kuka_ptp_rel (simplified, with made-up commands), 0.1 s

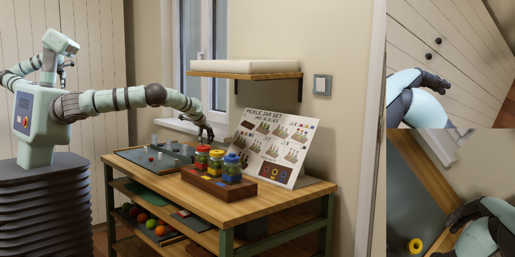R joints 97 66 -98 74 -105 45 -160, 674 -315 106, -1 -1 -100, 100 8 -1, 38, tips 13 14 104, 20 65 105, 6 64 105. L joints 125 127 -78 132 -161 155 -160, 306 469 345, 0 -1 -100, -41 -91 1, 81, tips 13 10 103, 18 -89 104, 3 -90 105. Torso joints 199. Base. Camera -505 -1668 525, 62 76 -19, 77 -63 -1

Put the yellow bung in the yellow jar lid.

R: PTP_REL {A1 -1.02, A2 -0.85, A3 -0.07, A4 -0.63, A5 -0.55, A6 -1.08, A7 0.94}
R: GRIP(38.1)
L: PTP_REL {A1 0.03, A2 0.04, A3 -0.04, A4 0.00, A5 0.02, A6 -0.05, A7 0.00}
